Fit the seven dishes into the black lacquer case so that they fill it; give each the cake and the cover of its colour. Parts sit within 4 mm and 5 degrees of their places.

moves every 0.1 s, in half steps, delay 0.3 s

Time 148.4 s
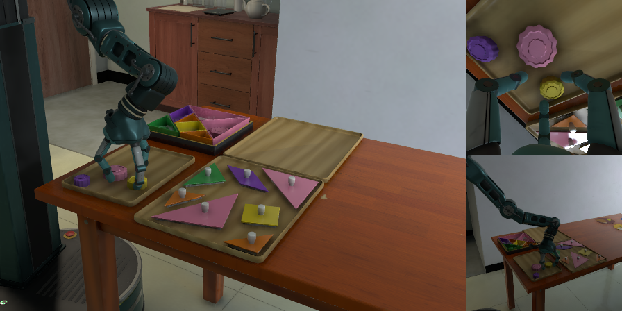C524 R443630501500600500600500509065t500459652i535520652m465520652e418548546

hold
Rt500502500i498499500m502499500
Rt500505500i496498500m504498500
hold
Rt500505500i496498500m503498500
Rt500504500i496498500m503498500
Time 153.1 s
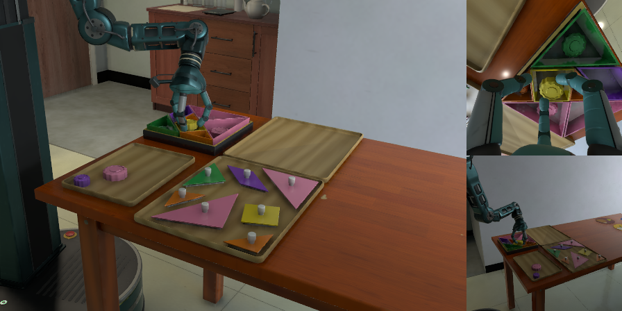C524 R470623573500600500523500597048t500468652i528516653m472516652e408560584

hold
R500498500t500494500i505503500m495503500
Rt500491500i510506500m491505500
R500496500m491505500
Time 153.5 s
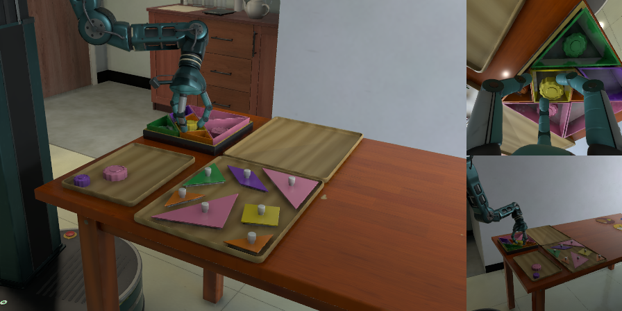C524 R470623573500600500523500597048t500468652i528516652m472516652e408560584

R498494499i505503500m495503500
R498486499
R500478500
R500480500
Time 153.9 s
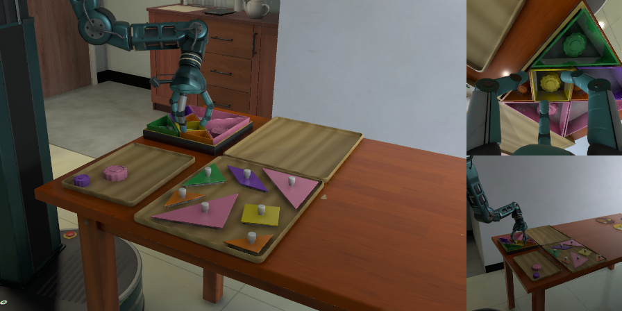C524 R470622573500600500523500597066t500459652i536521652m464521652e408560584

R500490500
R500496500
hold
hold
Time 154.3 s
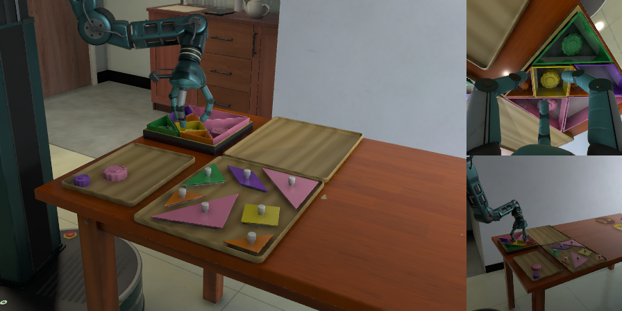C524 R470618573500600500523500597067t500459652i537521652m464521652e408560584

hold
R497502501497498503500
R496502501495492507500
R489504500490484516500
R482506498487476525500
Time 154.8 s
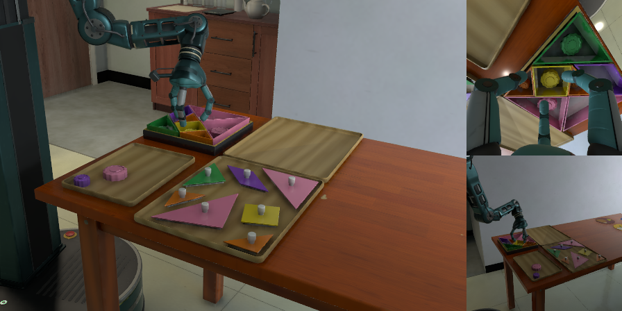C524 R470618573500600500523500597067t500459652i537521652m464521652e408560584

R479506499485472531500
R481506500487474529500
R485504499490482522500
R492504499496490511500
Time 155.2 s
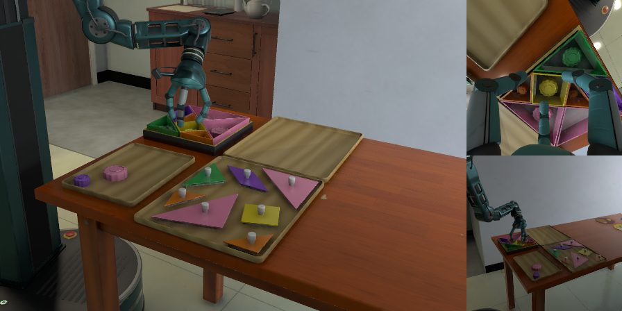C524 R466619573486599492508510599067t500459652i537521652m464521652e410559586

R496506499499496504500
R498512499
R500516500500500500500
R500518500
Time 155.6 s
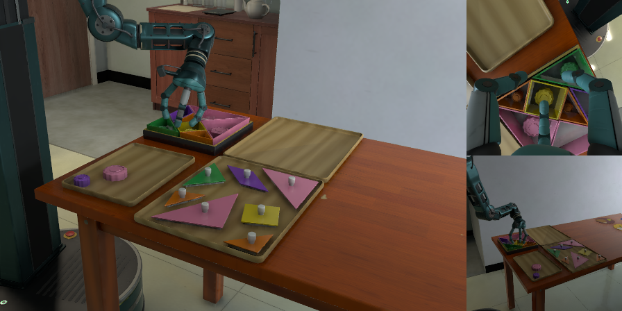C524 R463620572474595484495515599067t500459652i537521652m464521652e413558588

R500514500
R500512500
hold
R496504499
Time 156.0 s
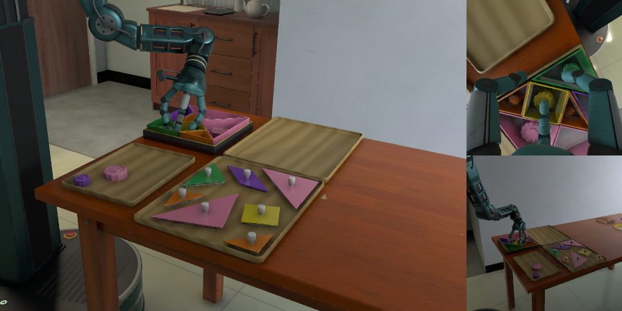C524 R463623572474595484495516599067t500459652i537521652m464521652e413558588

R496502501m498501501
R496502501
Rm498501501
R498498499
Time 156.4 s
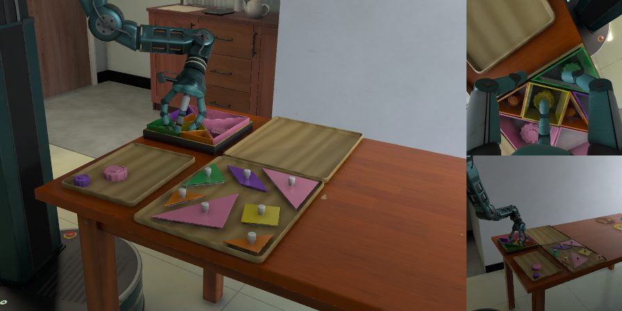C524 R463624572475595484495515599066t500459652i537521652m465520652e413558588

R498488499m498501501
R498480499m498501501
R500474500m499500500
R500474500m501500499
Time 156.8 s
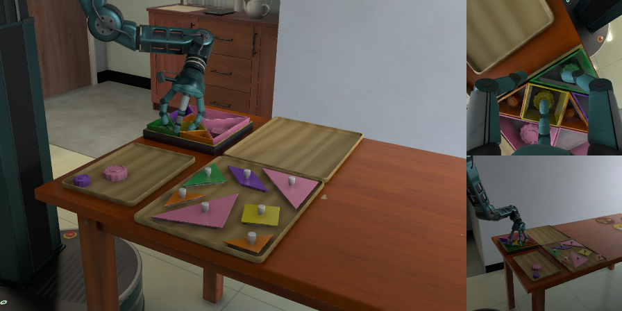C524 R463624573474595484495515599067t500459652i537521652m464521652e413558588

R500484500
R500494500
hold
hold
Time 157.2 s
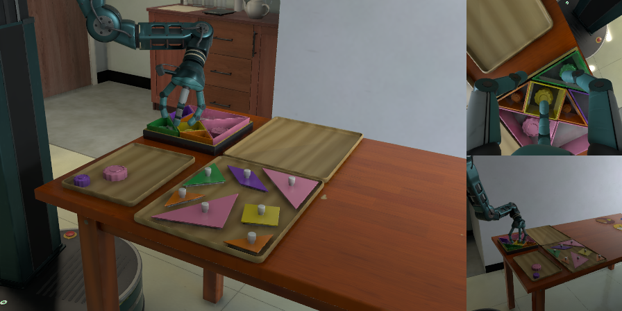C524 R463619572474595484495516599067t500459652i537521652m463521653e412559587

R496500494500502500500t500502500i498499500m502499500
R489500483499508497500t500505500i496498500m504498500
R472502458498518493500
R456504433498528489500t500505500i496498500m504498500
R442504413497538484500i496498500m503498500
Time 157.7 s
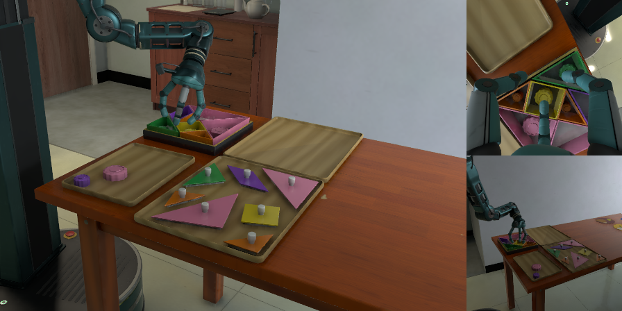C524 R462618572474595484495516599066t500459652i536521652m464521652e412559587

R435502402497544484500
R432502399497544484500t500504499i495497499m505497499
R431504397497546484500t500501500i499500500m501500500
R431506397499546485500t500504499i496497499m505497499
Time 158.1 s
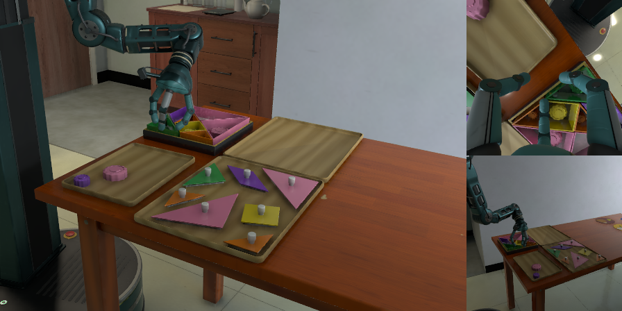C524 R454619559479597487516516597056t500465652i532518652m469518652e403562582

R433504397500546487500t500498501i501501501m499501501
R433504397500546487500
R433504397500546487500
R434504400502544488500t500499500
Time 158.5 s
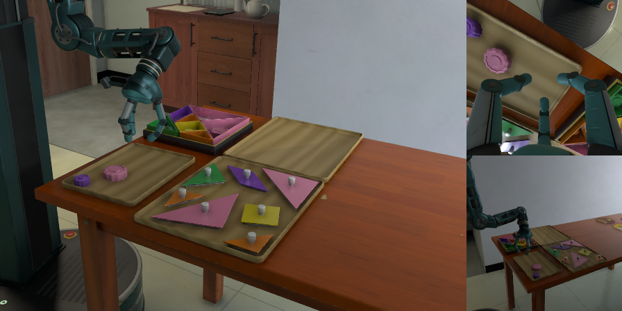C524 R439620538488599493550513586049t500467652i529517652m472516652e392564578

R438506406503542491500
R452510426503534492500
R468512448501524496500
R484510473501512498500
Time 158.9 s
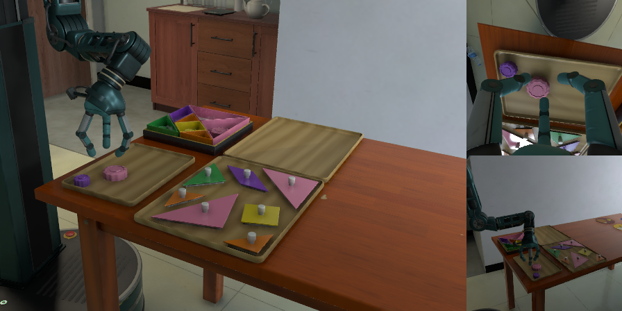C524 R424621516496600498577505564052t500466653i530517653m471517652e391563573

R495506490
hold
R502502501
hold
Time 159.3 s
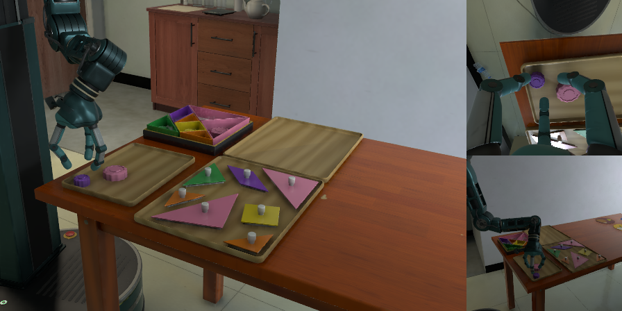C524 R416623505500600500587500548052t500465652i530517653m471517652e393562567

hold
R498504499
R498512499
R497524501
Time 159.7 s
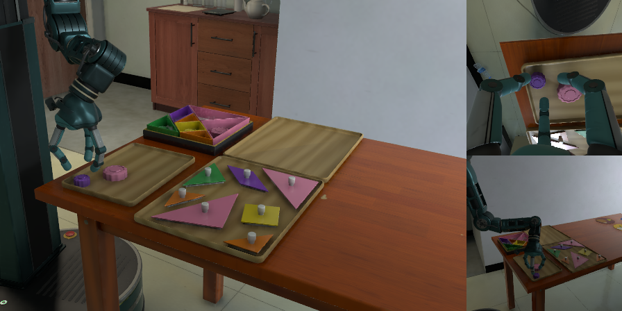C524 R416624504500600500587500548052t500465652i530517653m471517652e393562566

R499532502
R500528500
R500518500
R500508500
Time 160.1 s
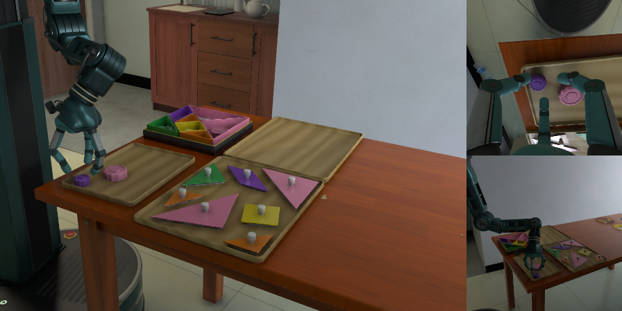C524 R416625504500600500587500549052t500465652i530517653m471517652e393562566

hold
hold
Rt500503500i497498500m502499500
Rt500505500i495497500m504497500
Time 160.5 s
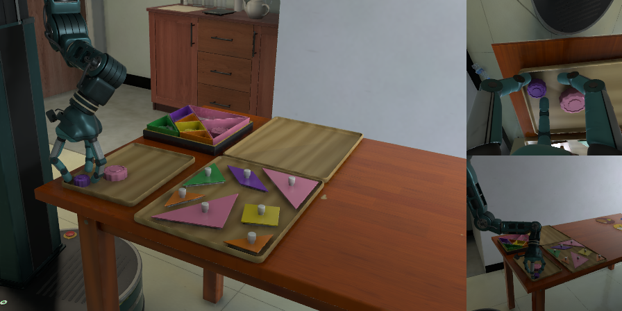C524 R416631504500600500587500549052t500465652i530517653m471517652e393562566

Rt500505500
Rt500505500i495497500m504497500
Rt500502499i497498499m503498499
Rt500505499i494497498m506496498
R500498500
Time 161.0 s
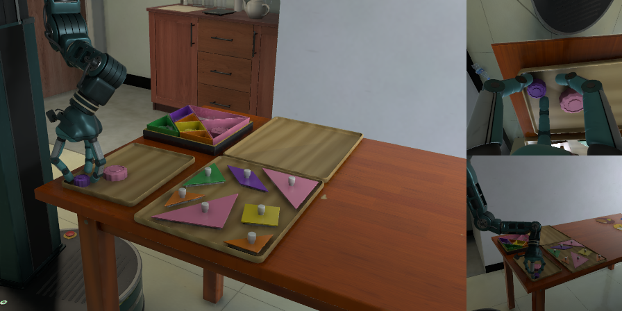C524 R416631504500600500587500549044t500470652i526515653m474515653e393562566

R500490500
R500480500t500504498i497498499m505497498
R500464500t500505499
R499454502m505497499
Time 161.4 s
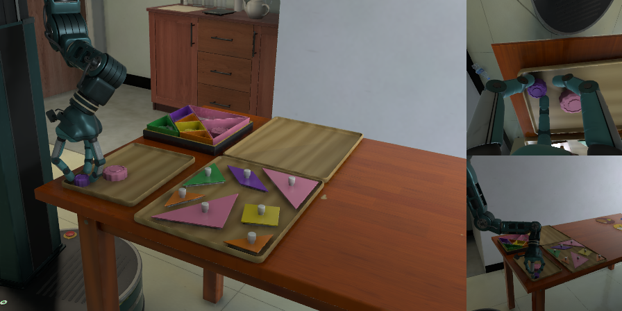C524 R416631504500600500587500549036t500472652i521512651m476514652e393562566

R501458504
R503472510500496500500
R513486530500488500500t500502499i501501501m504498499
R523494555500480500500t500501499i502501501m502499499
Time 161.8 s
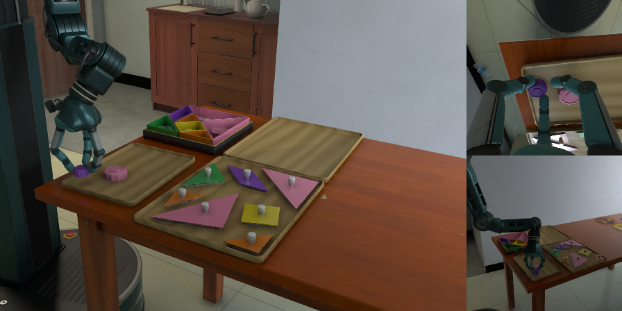C524 R416625504500600500587500549033t500473652i518511650m476514652e393562567

R532500582500472500500t500500499i503502501
R540500601500466500500m501500500
R543500611500462500500i502501501
R543500611501460498500t500503500i499499500m503498499
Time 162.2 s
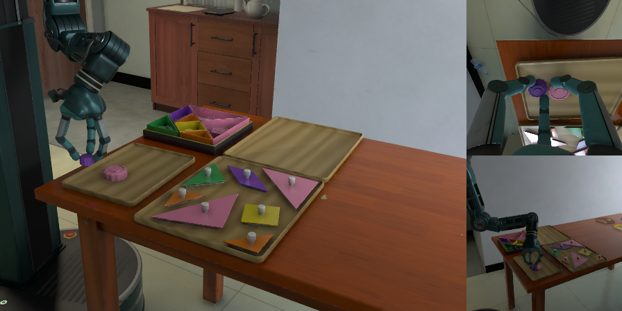C524 R418620509500600500584500554032t500474652i518511651m477513652e391563571

R543502611503460499500i497498499m505497498
R545502612503460499500
R544500614503460499500t500503499
R544500614503460499500t500502499i500500501m503499499
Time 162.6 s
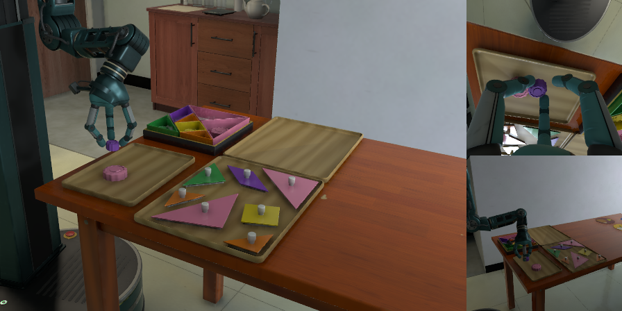C524 R427619531499600499568501574035t500473652i521512652m477514653e383564581

R546502614502460501500i502501501m501499500
R546502614502460501500t500501500
R547500612503462499500m501500500
R547500612504462499500i502501501
